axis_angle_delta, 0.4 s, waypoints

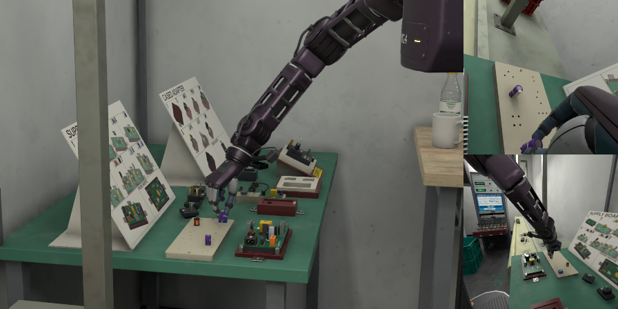R 399 -381 63, 0 0 -100, 89 46 0, 1, tips 13 30 104, 13 51 105, 6 37 56, -8 33 50, -17 33 46. Base. Camera 642 1290 579, -15 -96 -22, -99 15 1

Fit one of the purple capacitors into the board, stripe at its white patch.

position: -5.5 0.9 0.8; rotation: 0.01 -0.04 -1.00 40.7; gripper: 0.0; thumb: 0.1 1.2 -0.4; index: 0.2 -1.2 -0.4; middle: 0.0 0.0 -0.2; ring: -0.1 0.0 -0.2; little: 0.0 0.0 -0.2
base: 0.0 0.0 0.0
